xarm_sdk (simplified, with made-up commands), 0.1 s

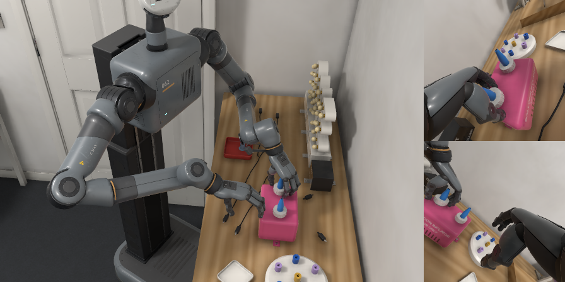R 479 -140 230, 33 7 -94, 82 48 32, 75, tips 16 1 123, 28 92 124, 6 92 125, -17 92 121. L 485 91 124, -2 -1 -100, -97 26 2, 51, tips 17 -13 123, 27 -80 125, 6 -80 124, -16 -81 121. Base. Camera 890 -936 1284, -42 63 -66, 83 56 0
right.set_servo_cartesian([479.4, -140.2, 230.0, 161.2, 5.7, 118.5])
right.set_gripper_position(662)
right.move_thumb(16.4, 0.7, 123.4)
right.move_index(27.7, 91.9, 124.4)
right.move_middle(5.6, 92.0, 124.8)
right.move_ring(-16.6, 92.1, 121.0)
left.set_servo_cartesian([485.5, 91.5, 124.5, 178.8, -0.7, -105.1])
left.set_gripper_position(453)
left.move_thumb(16.9, -12.8, 123.4)
left.move_index(26.6, -80.3, 124.6)
left.move_middle(5.6, -80.5, 124.3)
left.move_ring(-15.6, -81.1, 121.3)
base.move(0.0, 0.0, 0.0)

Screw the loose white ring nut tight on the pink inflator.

right.set_servo_cartesian([479.7, -140.2, 229.8, 161.2, 5.6, 118.5])
right.set_gripper_position(660)
right.move_thumb(16.5, 0.8, 123.4)
right.move_index(27.3, 92.1, 124.4)
right.move_middle(5.6, 92.2, 124.8)
right.move_ring(-16.3, 92.3, 121.0)
left.set_servo_cartesian([486.5, 92.1, 125.4, 179.3, 0.3, -78.6])
left.set_gripper_position(458)
left.move_thumb(17.2, -12.9, 123.4)
left.move_index(26.2, -80.8, 124.6)
left.move_middle(5.6, -80.6, 124.3)
left.move_ring(-15.8, -81.2, 121.3)
